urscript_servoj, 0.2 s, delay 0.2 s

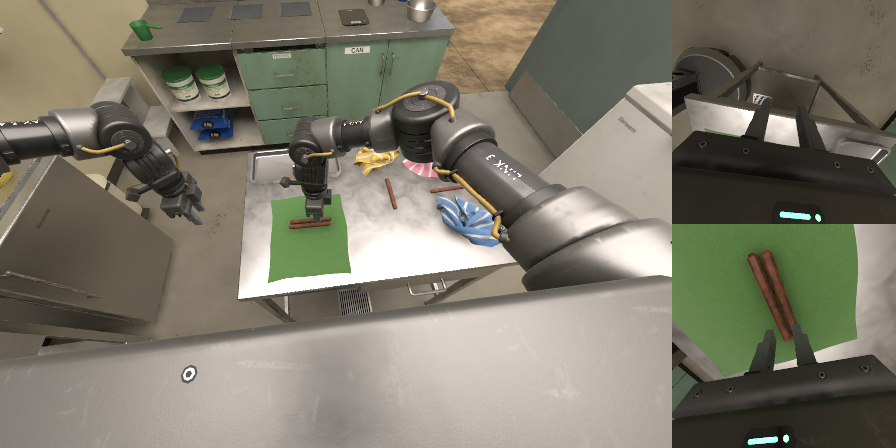R joints 81 -5 -112 70 -67 -1 84, 520 1 901, 0 0 -100, 99 -15 0, 25. L joints 93 41 -117 96 -65 0 54, 521 339 963, 0 0 -100, 100 0 0, 36. Torso joints 858. Base. Head -7 60. Camera 116 -8 1537, 49 -6 -87, -12 -99 0
servoj([1.4205, -0.0810, -1.9476, 1.2158, -1.1752, -0.0206, 1.4720]) # right
rq_move(197) # right
servoj([1.6282, 0.7230, -2.0430, 1.6735, -1.1370, -0.0010, 0.9448]) # left
rq_move(172) # left
set_torso([0.858])
set_base([0.000, 0.000, 0.0000])
set_head([-0.1217, 1.0504])

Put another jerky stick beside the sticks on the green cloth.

servoj([1.4224, 0.0234, -1.9076, 1.2753, -1.2013, -0.0416, 1.6707]) # right
servoj([1.6295, 0.7227, -2.0428, 1.6742, -1.1384, -0.0004, 0.9457]) # left
set_base([0.000, 0.000, -0.0003])
